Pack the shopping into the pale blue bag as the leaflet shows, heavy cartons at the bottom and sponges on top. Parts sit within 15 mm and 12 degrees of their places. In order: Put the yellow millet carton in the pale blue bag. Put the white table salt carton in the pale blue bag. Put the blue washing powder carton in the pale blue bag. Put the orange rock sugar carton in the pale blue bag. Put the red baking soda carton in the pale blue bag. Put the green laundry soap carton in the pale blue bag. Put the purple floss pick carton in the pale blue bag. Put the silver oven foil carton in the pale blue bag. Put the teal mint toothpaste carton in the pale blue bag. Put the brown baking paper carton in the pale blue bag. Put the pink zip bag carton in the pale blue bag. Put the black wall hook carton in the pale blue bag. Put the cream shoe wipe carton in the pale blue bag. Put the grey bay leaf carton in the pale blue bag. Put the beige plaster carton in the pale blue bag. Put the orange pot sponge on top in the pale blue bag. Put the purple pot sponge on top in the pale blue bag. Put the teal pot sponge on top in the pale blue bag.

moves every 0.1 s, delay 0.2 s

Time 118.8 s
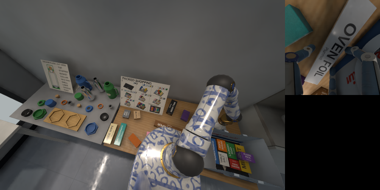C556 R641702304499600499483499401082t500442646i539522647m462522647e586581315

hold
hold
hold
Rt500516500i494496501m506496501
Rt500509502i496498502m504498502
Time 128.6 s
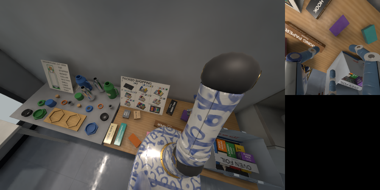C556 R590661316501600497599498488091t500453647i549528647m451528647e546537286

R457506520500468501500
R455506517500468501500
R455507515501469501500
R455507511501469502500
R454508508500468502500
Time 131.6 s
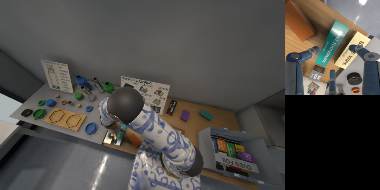C556 R453689291500600501403500524091t500453647i549528647m451528647e490556277

hold
hold
R504502500500499501500
R506506500
R506510500
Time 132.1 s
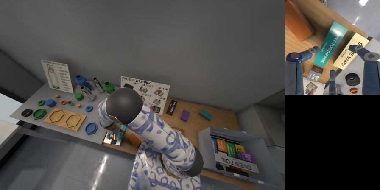C556 R453690291500600501403500523091t500453647i549528647m451528647e490556277

R504515500
R502522500
R501526500500500501500
R502520499
R503509499
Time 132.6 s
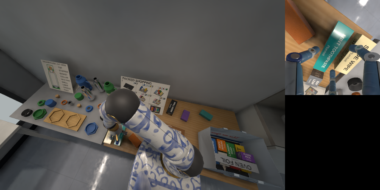C556 R455698291499600501403499523091t500453647i549528647m451528647e485562279

R503502499
hold
hold
Rt500511500i492495500m508495500
Rt500506502i491494500m509494500
Rt500505503i496497502m504498502
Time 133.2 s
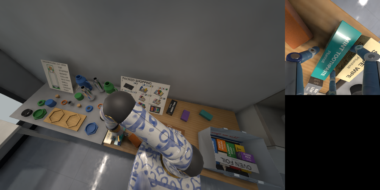C556 R455702290498600501403498523091t500453647i549528647m451528647e484564280

Rt500505502i496498502m504498502
Rt500505502i496498502m504498502
Rt500507502i496498502m504497502
Rt500507502i496497502m504497502
Ri496497502m504497502
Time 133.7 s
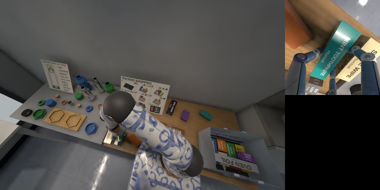C556 R455702290498600501403498523072t500463650i541524649m459524649e484564280

Rt500510500i497496502m503496502
R500501500t500511499i497495502m503495502
Ri496493501m504493501
hold
R500500500
R500494500
R501486501
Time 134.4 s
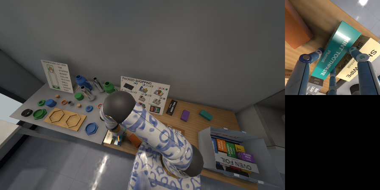C556 R455702290499600501403498523068t500465653i539523652m461524652e484563280

R507479505500502500500
R514475512500504500500
R526474521499507500500
R535475527499509500500
R541476530500511500500
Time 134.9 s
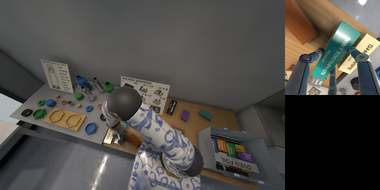C556 R460693294498600501404498527068t500465653i539524653m461524653e494555281

R543477530500512499500
R544478529500512499500
R544478527500512500500e533484502
R545478525500512500500e532485499
R546478524499512499500e532486497
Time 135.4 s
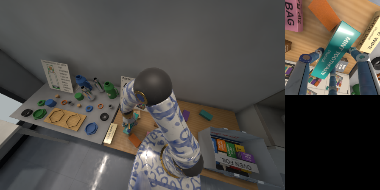C556 R484679311498600501412498548068t500465653i539524653m461524653e513544285

R547478523499512499500
R547478521500513499500
R548478519500513499500
R548478517500513499500
R549477515500513499500
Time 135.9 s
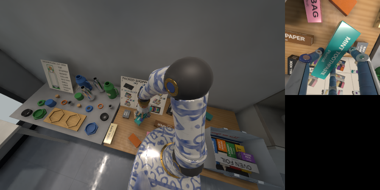C556 R507668322498600500424498565068t500465653i539524653m461524653e530537282

R549477513500513499500
R550480511500513499500
R552484510500514499500
R554489508500514499500
R555493506500514499500
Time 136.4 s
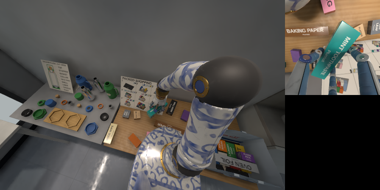C556 R533657330498600501443498582068t500465653i539524653m461524653e541533276

R556495503500514499500
R556496500500514499500
R556496498500514499500
R556496495499514499500
R556496493500514498500
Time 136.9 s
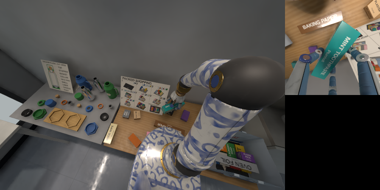C556 R563654332498600501466498594068t500465653i539524653m461524653e549533277

R554496491500514498500
R554495489500514499500
R555495487500513499500
R554496484500513499500
R553496482500513499500
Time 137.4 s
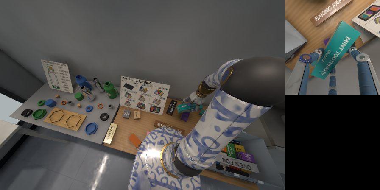C556 R593652328499600501491499600068t500465653i539524653m461524653e557535279

R553496481500513500500
R552496480500512500500e518508509
R547496480500511499500e517508508
R541497481500510499500
R531497485500508499500
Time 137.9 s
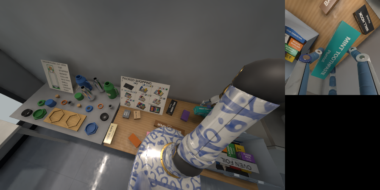C556 R621650318499600501514499599068t500465653i539524653m461524653e567539283

R521498489500505499500
R510499495
hold
R500499500
hold
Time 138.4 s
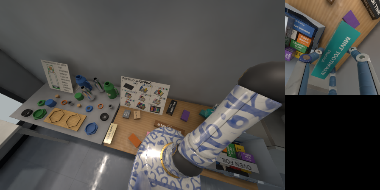C556 R633649313500600502524498597068t500465653i539524653m461524653e572541283

hold
B495498500
B485493500
R500499498500501500500 B474488500
B465485500
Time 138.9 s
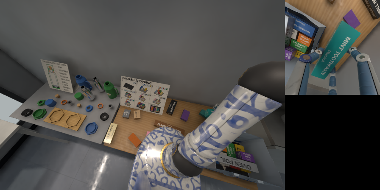C556 R633649312501600501524499597068t500465653i539524653m461524653e572541284

R500499499500500500500 B459482500
B454479501
B451478501
B452479500
B455480500
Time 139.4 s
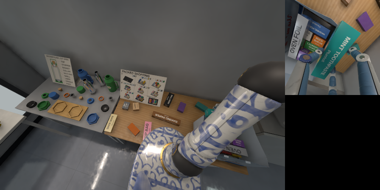C556 R633649313500600501524499597068t500465653i539524653m461524653e572541284

B460482500
B469486500
B478490500
B489495500
hold
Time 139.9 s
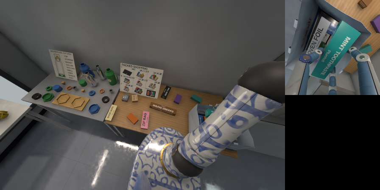C556 R633649313500600501524499597068t500465653i539524653m461524653e572541284

hold
hold
hold
hold
R500507500
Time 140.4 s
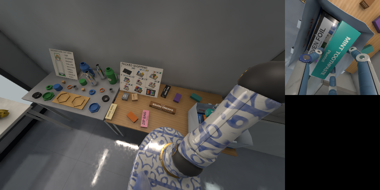C556 R633649313500600501524499597068t500465653i539524653m461524653e572541283

R500515500
R500527500
R500535500
R499534499
R499526499
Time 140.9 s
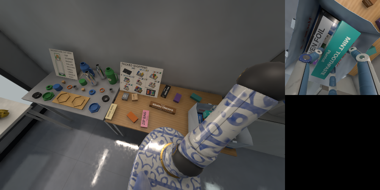C556 R633662312500600501524499597068t500465653i539524653m461524653e576545287

R499517500
R500510500
R500505500
R500502500
hold
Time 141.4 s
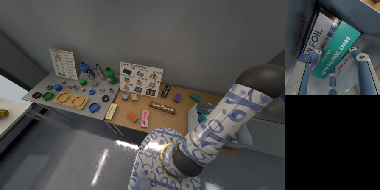C556 R633669313500600501524499597068t500465653i539524653m461524653e580548290

hold
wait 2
R500501501
R500503502501500500500
R501506502
R501509501501500500500
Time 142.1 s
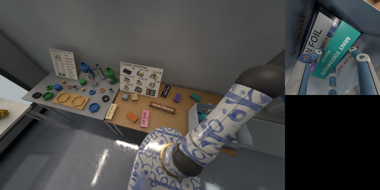C556 R633670313500600502524498597068t500465653i539524653m461524653e581549291

R501519504
R502528506
R502526505
R500518502
R499510500
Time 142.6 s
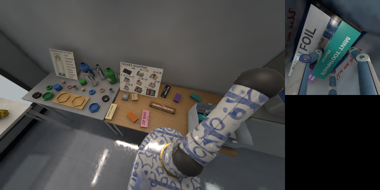C556 R634681315500600502524498597068t500465653i539524653m461524653e586555294

R500506500
R500503500
hold
hold
hold
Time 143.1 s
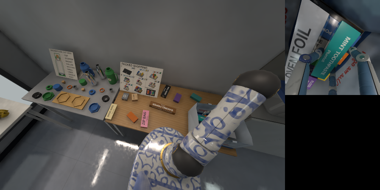C556 R634684315501600502524497597068t500465653i539524653m461524653e588557296

hold
Rt500501500i511506499m489506499
Rt500501500
Rt500501500i511506499m489506499
Ri511506499m489506499
R500500500t500499500i508505499m492505499
Rt500500499
Rt500500499i504502500
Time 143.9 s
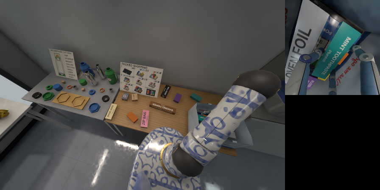C556 R634684315501600503524497597088t500465653i552531652m448531652e588557295

Rt500501500
hold
Rt500500501
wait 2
R500499501494500501500
R501497502487500503500
R502496503483500504500i503501498m499500499
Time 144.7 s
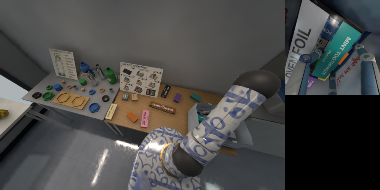C556 R634684315500600502525498597095t500465653i557534651m444533651e587558297

R502496503483500504500i504502498m496501498
R502496503484500504500i504502498
R501496503485500503500i504502498m497501498
R499498498490500502500i503501498
R498500491i503501498m499501499
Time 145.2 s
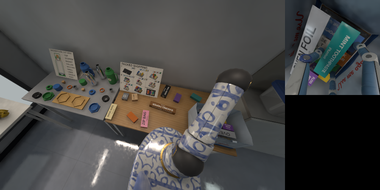C556 R634682316493595471523530592100t500465653i561536649m441534649e583568310

R497500486i502501498m499500498e496497500
R496500486i500500499m498500498e496495499
R496500489i500500499m497501498
R498499493i498499500m500499499
R499499496i499499499m502498500
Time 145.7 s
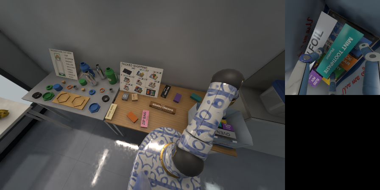C556 R633682310492594468523533591103t500465653i563537647m439535647e582568310

Ri498498500
R500500500i497498500m503498501
Rm504498501
Rm505498501
R500498501m505498501
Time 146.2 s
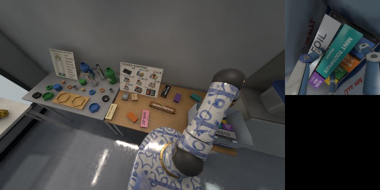C556 R633682309492594467523534591099t500465653i561535647m442534647e582567310

R501495503i498498500
R501490502i499499500m499500500
R500484501m497501499
R497474502i501501500
R493465504
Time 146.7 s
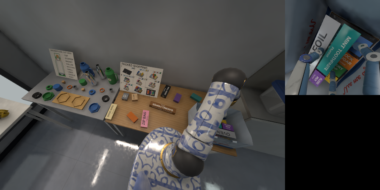C556 R633676310492594468523533591096t500465653i559534647m444533647e581565309

R487458506501501499500
R481456510502501499500m499500500
R475464513503501499500
R470475516503501500500
R463487520503501500500
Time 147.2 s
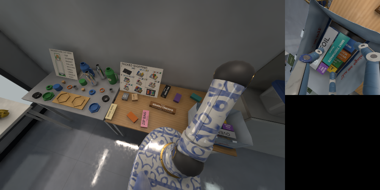C556 R625658315494596471524530592098t500465653i560535647m442533647e570551301

R457495524504502499500
R454500525505502498500
R454501525505502499500
R454503525505502499500e476494496
R454506525506501499500e476496498
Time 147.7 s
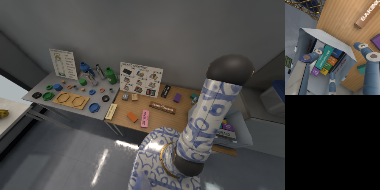C556 R602654327496598479528522594098t500465653i560535647m442533647e557544296

R455514524506501499500e480499502
R458521523505501499500
R461527521504501499500
R463531520505502499500
R463532520505502499500
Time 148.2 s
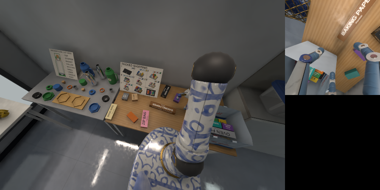C556 R579663339498599487530513594098t500465653i560535647m442533647e546545299

R463532520505501499500
R464532520505501499500
R464531519505501500500
R467529518505501500500
R471525515505500499500
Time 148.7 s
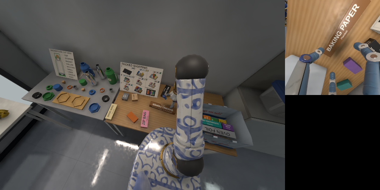C556 R557682351500600495534504594098t500465653i560535647m442533647e538554308

R479519512504500499500
R486512508503500500500
R494506504
hold
hold
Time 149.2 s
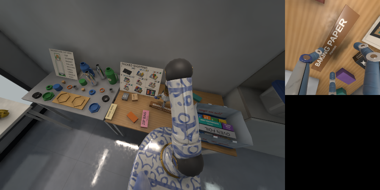C556 R549690355501600500534500594098t500465653i560535647m442533647e533559313

R500499500
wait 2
Rt500491496i485491501m516491501
Ri484490502
Rt500491496i485491501m515492501
Rt500488496i489494499m509495499
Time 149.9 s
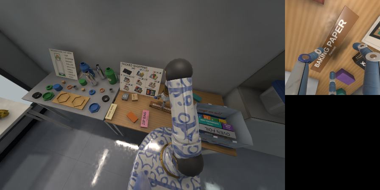C556 R549690355500600500534500594087t500459651i550529648m452527648e533559313

Rt500491497i493496498
hold
hold
hold
hold
R501503500500501500500
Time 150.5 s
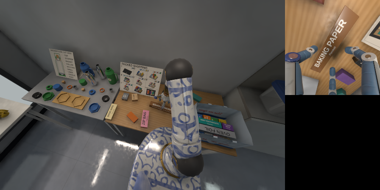C556 R549690355500600500534500594079t500448647i539523646m461523647e533559313

R501507500
R501511500501501500500
R501515500
R501522499
R500526499
R500519498
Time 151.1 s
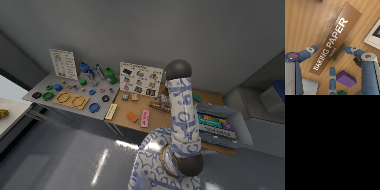C556 R549696355501600501535499594079t500448647i539523646m461523647e534564317

R499509497
R499503497
hold
hold
hold
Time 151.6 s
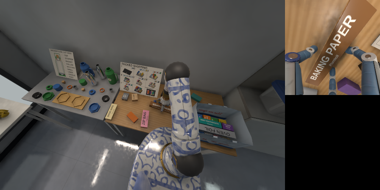C556 R549703354501600501535499594079t500448647i539523646m461523647e535567319

Rt500513500i495497501m506496501
Rt500505503i496498502m504498502
Rt500505503i496498502m504498502
Rt500505503i496498502m504498502
Rt500506503i496497502
Rt500508502i496497502m504497502
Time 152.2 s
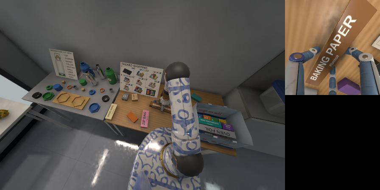C556 R549703354501600501535499594068t500455650i535520648m465521649e535567319

Rt500509501i496497502m504497502
Rt500512499i496497501
Rt500512499i496496501m504496501
Ri497495501m504495501
Ri497493501m504493501
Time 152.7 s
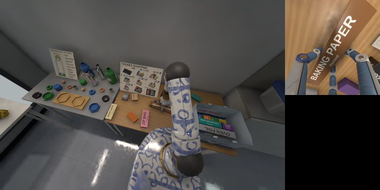C556 R549702354501600501535499594060t500462652i532520652m468520652e535567319

hold
R500500501
R500494501
R501486500
R505475498
R510467496e498478483
R516460494
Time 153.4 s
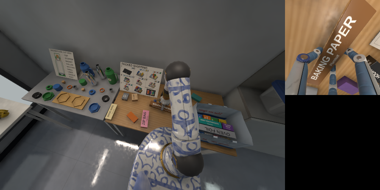C556 R549698354501600501535499594059t500462652i532520653m468520653e535563316

R522455493
R525453492
R525453492499499500500
R525453492
R526453492499499499500
